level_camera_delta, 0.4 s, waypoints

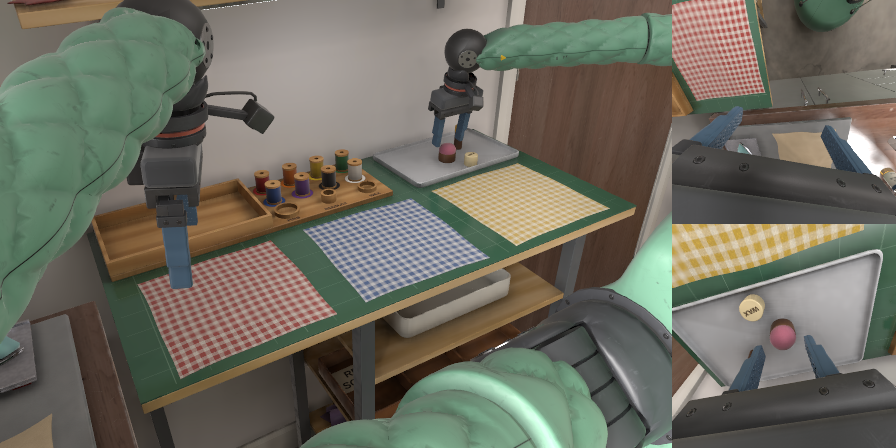R 240 513 1211, -9 98 15, -88 0 -47, 55. L -173 322 500, -8 100 -1, 17 0 -99, 110. Base. Camera 574, -2 52 85, 100 4 0

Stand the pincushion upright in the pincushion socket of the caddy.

R500532500500500500500 L500500500 B500500500
